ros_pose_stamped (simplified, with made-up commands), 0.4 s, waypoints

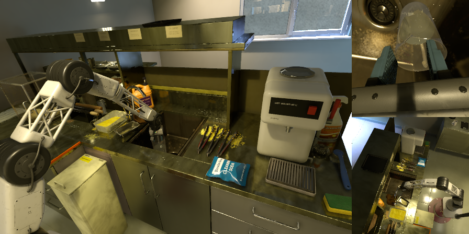R 890 -158 803, 13 5 -99, -33 95 1, 47. Camera -130 -727 1620, 81 32 -49, 31 -94 -11
pose: {position: {x: 0.8901, y: -0.1579, z: 0.8030}, orientation: {x: -0.165, y: 0.984, z: 0.014, w: 0.068}}
gripper: {position: 0.0469}

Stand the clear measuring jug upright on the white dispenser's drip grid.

pose: {position: {x: 0.8995, y: -0.1674, z: 0.8010}, orientation: {x: -0.159, y: 0.977, z: 0.029, w: 0.136}}
gripper: {position: 0.0433}
